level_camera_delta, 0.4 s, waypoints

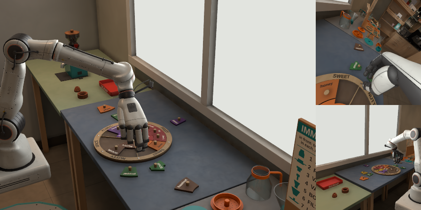R -87 836 1375, 0 100 1, 31 1 -95, 17, tips 21 47 176, 34 85 178, 9 86 178, -14 59 92, -30 55 83. Base. Camera 1696, -1 43 90, 100 1 0

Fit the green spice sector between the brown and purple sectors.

R562518456499516499501t500500500i500501500m500500500r500498502l500501501 B500500500
